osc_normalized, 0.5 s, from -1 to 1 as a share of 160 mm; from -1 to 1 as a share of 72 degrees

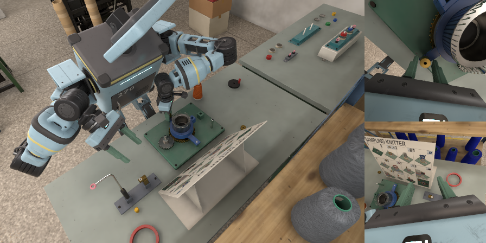R 531 -243 1175, 63 31 -71, 44 -90 0, 60. L 315 46 916, 0 1 -100, 62 -78 0, 34. Base. Camera 911 -336 1750, -49 38 -78, 66 75 -4

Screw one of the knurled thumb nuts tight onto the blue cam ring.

[0.000, 0.000, 0.000, 0.000, 0.000, 0.000, -0.09, 0.000, 0.000, 0.002, 0.000, 0.000, -0.041, 0.99, 0.000, 0.000, 0.000]
